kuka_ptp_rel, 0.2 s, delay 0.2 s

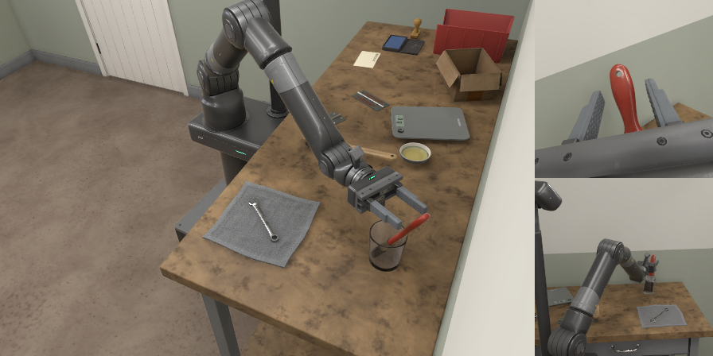R joints -59 43 9 88 0 -43 -6, 424 783 186, 43 90 5, 90 -43 0, 56. Camera 1036 916 830, -59 -45 -67, -55 83 -8

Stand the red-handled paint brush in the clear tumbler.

PTP_REL {A1 -0.06, A2 -6.38, A3 -0.42, A4 4.03, A5 1.97, A6 10.09, A7 -0.69}
GRIP(92.0)
